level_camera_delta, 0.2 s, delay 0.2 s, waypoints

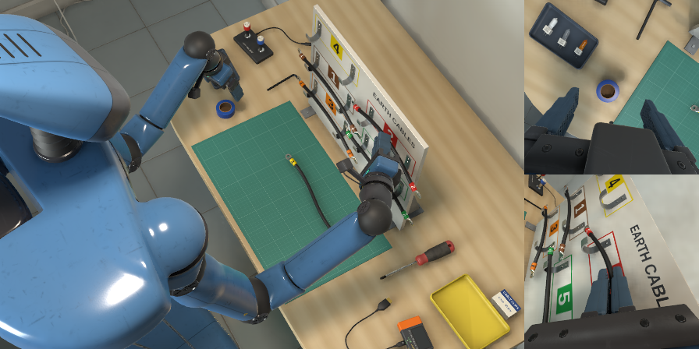R 239 1470 939, 17 20 96, 36 -92 12, 8. L -137 1667 1243, 19 96 19, 77 -3 -64, 94. Base. Camera 2544, -2 86 50, 100 2 0

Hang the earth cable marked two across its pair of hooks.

R500521500500500500492 L500500500 B500500500
